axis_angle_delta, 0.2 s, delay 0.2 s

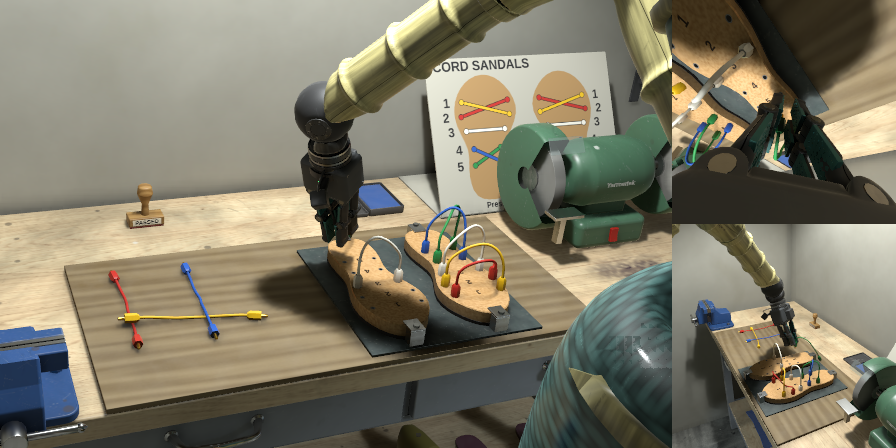R 827 -263 955, 12 -32 -94, 94 34 1, 13. Camera -191 627 1652, 67 -58 -46, -62 -78 8

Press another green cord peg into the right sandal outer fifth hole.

position: -0.7 0.8 -2.6; rotation: -0.37 -0.11 -0.92 12.7; gripper: 0.7
